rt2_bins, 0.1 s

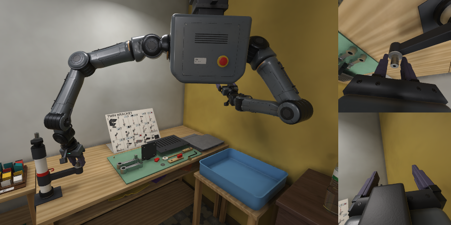R 376 -237 1286, 92 8 39, 6 -100 6, 94. L -14 631 889, 37 -3 -93, 9 100 0, 36. Base. Camera -833 189 1394, 96 -3 -26, -3 -100 2

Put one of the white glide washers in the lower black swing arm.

0 128 128 128 128 128 128 0 128 128 128 128 128 128 117 128 128 128
